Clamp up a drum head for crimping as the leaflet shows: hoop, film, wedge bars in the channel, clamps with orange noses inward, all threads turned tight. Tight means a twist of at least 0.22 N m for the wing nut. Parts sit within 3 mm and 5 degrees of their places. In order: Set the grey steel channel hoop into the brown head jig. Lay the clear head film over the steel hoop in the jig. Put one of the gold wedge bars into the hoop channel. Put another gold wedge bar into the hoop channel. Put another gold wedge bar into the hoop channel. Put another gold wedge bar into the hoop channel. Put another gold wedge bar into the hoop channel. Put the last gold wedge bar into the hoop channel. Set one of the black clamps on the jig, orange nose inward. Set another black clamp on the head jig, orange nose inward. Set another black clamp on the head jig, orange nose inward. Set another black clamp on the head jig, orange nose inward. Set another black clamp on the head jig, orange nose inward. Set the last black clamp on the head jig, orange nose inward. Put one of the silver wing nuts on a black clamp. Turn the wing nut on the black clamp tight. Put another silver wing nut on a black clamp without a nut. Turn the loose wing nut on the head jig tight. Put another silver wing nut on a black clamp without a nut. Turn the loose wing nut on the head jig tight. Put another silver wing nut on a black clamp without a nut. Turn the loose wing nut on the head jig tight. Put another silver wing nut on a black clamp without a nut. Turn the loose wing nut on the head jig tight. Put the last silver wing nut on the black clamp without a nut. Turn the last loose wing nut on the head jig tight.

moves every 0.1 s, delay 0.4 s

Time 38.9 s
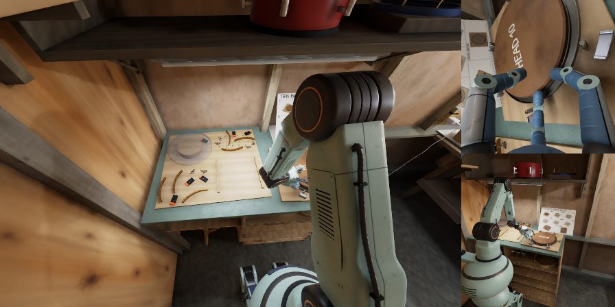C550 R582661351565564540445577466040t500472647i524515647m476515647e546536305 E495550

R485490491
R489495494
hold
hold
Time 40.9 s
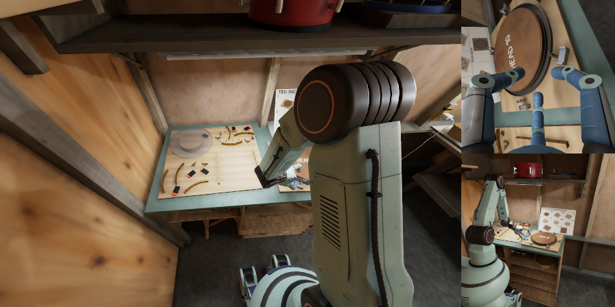C550 R576654348565564540445577466046t500469647i527515647m473516647e543530301 E495550

R497490502501502502500
R492480501505505507500
R478486513511515518500
R465497525516525529500
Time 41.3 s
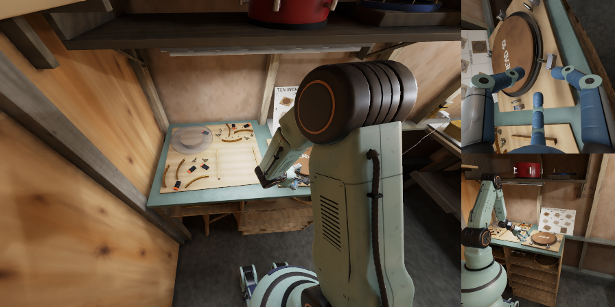C550 R576654348565564540445577466046t500469647i527515647m473516647e544530297 E495550

R458502528519532535500
R457503526519536537500
R459504526518538537500
R462504525516539536500
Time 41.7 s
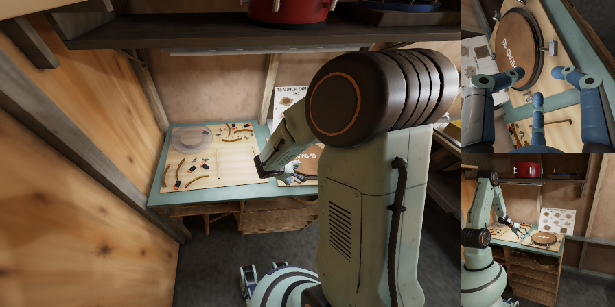C550 R569648352558572538427567485046t500469647i527515647m473516647e544526292 E495550

R463504524513540536500
R464504523510542536500
R465504523506543536500
R466504523504543536500
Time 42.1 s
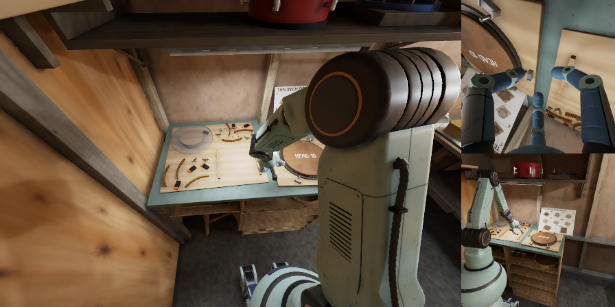C550 R550650363534587535412516544046t500469647i527516647m473516647e544525292 E495550

R467504522502544535500
R468504520499543534500
R469504519496543534500
R470503519493544535500
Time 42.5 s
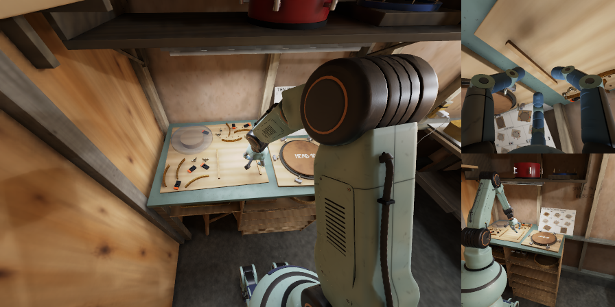C550 R533652374506594535461470587046t500469647i527516647m473516647e544528295 E495550

R470503519490543535500
R470503519488542535500
R469504519485540535500
R467505520483539537500
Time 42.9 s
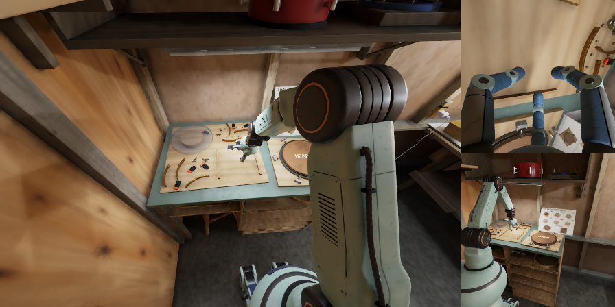C550 R519653382481591536538473588046t500469647i527516647m473516647e544532300 E495550

R464506522481536538500
R460508525480534540500
R456510527481529540500
R456511527482524539500
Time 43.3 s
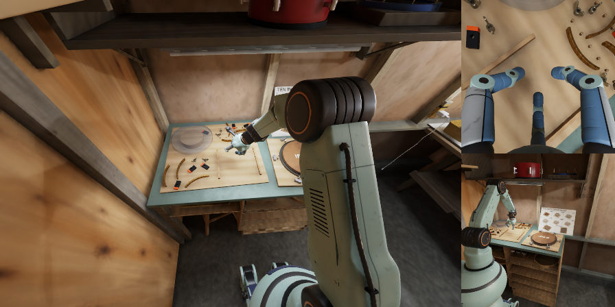C550 R502654392454580538586530540046t500469647i527516647m473516647e544541309 E495550

R465509521486517532500
R476507514491510522500
R488504506495504512500
R496502501
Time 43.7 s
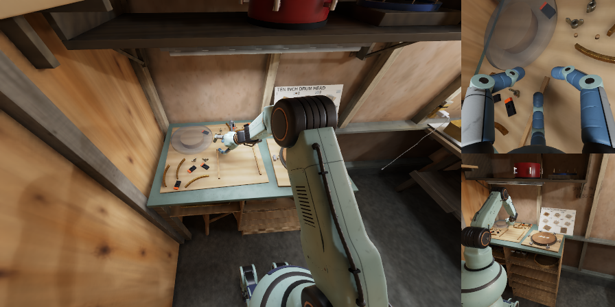C550 R485656402433562542566575494046t500469647i527516647m473516647e542552316 E495550

hold
hold
hold
hold
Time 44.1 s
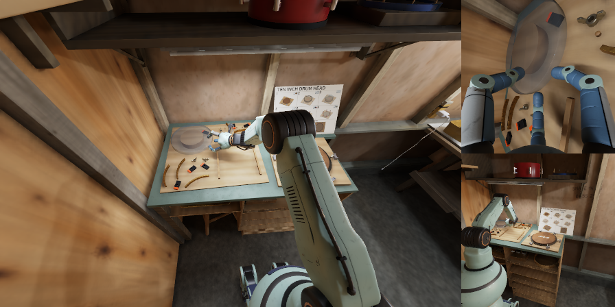C550 R476658407423547544541588476046t500469647i527516647m473516647e539565322 E495550

R496510500
R492518500
R491520501
R493516502
R494512502
R494508503
